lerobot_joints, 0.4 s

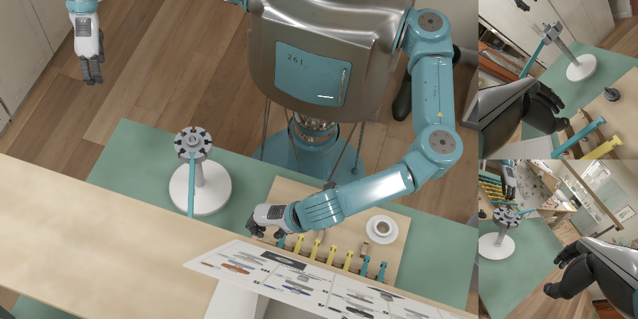R joints 150 85 -108 105 102 -84 3, 426 -420 333, 0 0 -100, 94 34 0, 44, tips 15 17 124, 22 76 125, 4 76 125. L joints 93 23 -81 67 108 -66 -48, 579 57 145, 5 -1 -100, -7 100 -1, 19, tips 15 -29 124, 21 -64 125, 4 -64 125. Torso joints 299. Base. Camera 1098 232 1400, -46 -21 -86, -38 92 -2
{"right_j1.pos": 150.0, "right_j2.pos": 84.7, "right_j3.pos": -107.9, "right_j4.pos": 105.0, "right_j5.pos": 102.4, "right_j6.pos": -84.5, "right_j7.pos": 3.1, "right_grip.pos": 45, "right_thumb_x.pos": 14.7, "right_thumb_y.pos": 17.3, "right_thumb_z.pos": 124.1, "right_index_x.pos": 21.6, "right_index_y.pos": 75.7, "right_index_z.pos": 125.2, "right_middle_x.pos": 4.3, "right_middle_y.pos": 76.0, "right_middle_z.pos": 125.4, "left_j1.pos": 92.8, "left_j2.pos": 23.2, "left_j3.pos": -80.6, "left_j4.pos": 67.1, "left_j5.pos": 108.0, "left_j6.pos": -66.3, "left_j7.pos": -48.1, "left_grip.pos": 20, "left_thumb_x.pos": 14.5, "left_thumb_y.pos": -29.5, "left_thumb_z.pos": 124.5, "left_index_x.pos": 21.1, "left_index_y.pos": -64.1, "left_index_z.pos": 125.5, "left_middle_x.pos": 4.4, "left_middle_y.pos": -63.8, "left_middle_z.pos": 125.4, "t1.pos": 298.9, "forward.pos": 0.0, "left.pos": 0.0, "turn_left.pos": 0.0}

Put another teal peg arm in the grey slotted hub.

{"right_j1.pos": 149.9, "right_j2.pos": 84.7, "right_j3.pos": -107.9, "right_j4.pos": 105.1, "right_j5.pos": 102.4, "right_j6.pos": -84.5, "right_j7.pos": 3.1, "right_grip.pos": 45, "right_thumb_x.pos": 14.7, "right_thumb_y.pos": 16.7, "right_thumb_z.pos": 124.1, "right_index_x.pos": 21.6, "right_index_y.pos": 75.3, "right_index_z.pos": 125.1, "right_middle_x.pos": 3.8, "right_middle_y.pos": 75.5, "right_middle_z.pos": 125.0, "left_j1.pos": 87.2, "left_j2.pos": 24.2, "left_j3.pos": -80.0, "left_j4.pos": 63.7, "left_j5.pos": 107.2, "left_j6.pos": -65.8, "left_j7.pos": -56.4, "left_grip.pos": 20, "left_thumb_x.pos": 14.5, "left_thumb_y.pos": -29.6, "left_thumb_z.pos": 124.5, "left_index_x.pos": 21.2, "left_index_y.pos": -64.5, "left_index_z.pos": 125.5, "left_middle_x.pos": 4.4, "left_middle_y.pos": -63.7, "left_middle_z.pos": 125.5, "t1.pos": 298.9, "forward.pos": 0.0, "left.pos": 0.1, "turn_left.pos": 0.0}
